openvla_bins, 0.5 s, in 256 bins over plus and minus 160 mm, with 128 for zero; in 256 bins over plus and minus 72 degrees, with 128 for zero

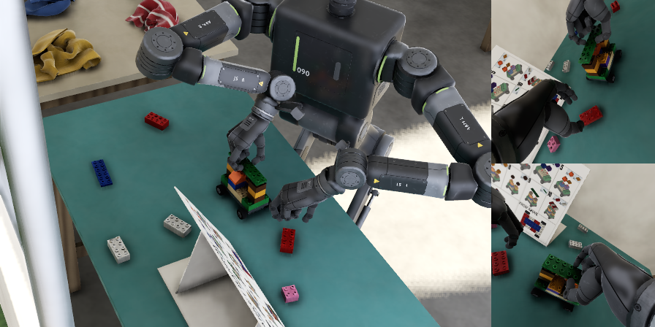R 3 11 1762, -1 84 54, -81 31 -50, 16, tips 17 25 107, 17 67 108, 6 45 62, -10 43 56, -22 42 51. L 114 126 1678, -8 72 69, 99 15 -4, 45, tips 15 -17 124, 24 -77 126, 6 -76 126, -10 -40 66, -22 -40 59. Base. Camera 1341, 8 -72 -69

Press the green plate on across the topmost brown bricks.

128 129 131 128 129 126 2 128 128 128 128 128 128 128 128 128 128 128 128 128 128 128 128 128 128 128 128 128 119 128 128 128 128 128 128 128 128 128 128 128 128 128 128 128 128 128 128
